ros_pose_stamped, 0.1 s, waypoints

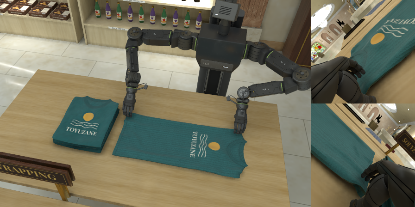R 495 -422 828, 13 1 -99, 99 8 13, 52, tips 13 7 104, 17 72 105, 3 72 105, -11 71 102, -23 73 92. L 448 172 829, 13 1 -99, -99 -8 -13, 52, tips 13 -7 104, 18 -71 105, 3 -72 105, -10 -72 102, -24 -74 91. Base. Camera 1558 6 2055, -68 -18 -71, -27 96 1
right_pose: {position: {x: 0.4948, y: -0.4216, z: 0.8285}, orientation: {x: 0.676, y: 0.734, z: 0.047, w: 0.044}}
right_gripper: {position: 0.0524}
right_thumb: {thumb_x: 0.0128, thumb_y: 0.0067, thumb_z: 0.1040}
right_index: {index_x: 0.0174, index_y: 0.0716, index_z: 0.1053}
right_middle: {middle_x: 0.0032, middle_y: 0.0718, middle_z: 0.1052}
right_ring: {ring_x: -0.0108, ring_y: 0.0713, ring_z: 0.1023}
right_little: {little_x: -0.0230, little_y: 0.0734, little_z: 0.0916}
left_pose: {position: {x: 0.4477, y: 0.1724, z: 0.8286}, orientation: {x: -0.734, y: 0.676, z: -0.044, w: 0.048}}
left_gripper: {position: 0.0519}
left_thumb: {thumb_x: 0.0127, thumb_y: -0.0070, thumb_z: 0.1042}
left_index: {index_x: 0.0176, index_y: -0.0714, index_z: 0.1052}
left_middle: {middle_x: 0.0034, middle_y: -0.0716, middle_z: 0.1051}
left_ring: {ring_x: -0.0104, ring_y: -0.0718, ring_z: 0.1019}
left_little: {little_x: -0.0235, little_y: -0.0740, little_z: 0.0913}
base: {forward: 0.0000, left: 0.0000, turn_left: 0.000}

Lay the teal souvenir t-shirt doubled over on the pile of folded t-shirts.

right_pose: {position: {x: 0.4915, y: -0.4226, z: 0.8308}, orientation: {x: 0.676, y: 0.735, z: 0.045, w: 0.043}}
right_gripper: {position: 0.0535}
right_thumb: {thumb_x: 0.0128, thumb_y: 0.0064, thumb_z: 0.1041}
right_middle: {middle_x: 0.0027, middle_y: 0.0713, middle_z: 0.1061}
right_ring: {ring_x: -0.0107, ring_y: 0.0713, ring_z: 0.1022}
right_little: {little_x: -0.0232, little_y: 0.0733, little_z: 0.0920}
left_pose: {position: {x: 0.4442, y: 0.1721, z: 0.8312}, orientation: {x: -0.734, y: 0.677, z: -0.032, w: 0.037}}
left_thumb: {thumb_x: 0.0127, thumb_y: -0.0061, thumb_z: 0.1052}
left_index: {index_x: 0.0177, index_y: -0.0722, index_z: 0.1054}
left_middle: {middle_x: 0.0036, middle_y: -0.0726, middle_z: 0.1054}
left_ring: {ring_x: -0.0099, ring_y: -0.0712, ring_z: 0.1021}
left_little: {little_x: -0.0237, little_y: -0.0750, little_z: 0.0917}
base: {forward: 0.0006, left: 0.0000, turn_left: 0.000}
